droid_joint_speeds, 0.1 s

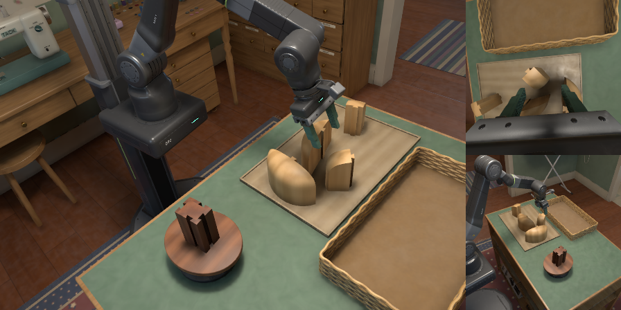R joints -9 41 75 6 47 13, 670 48 219, 27 12 -95, -10 -98 -15, 67. Torso joints 504. Base. Camera 1012 -601 840, -53 51 -67, 77 62 -14

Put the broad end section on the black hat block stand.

[-0.27, 0.11, -0.19, 0.26, 0.17, -1.57, 0.39, 0.000, 0.000, 0.000, 0.00]
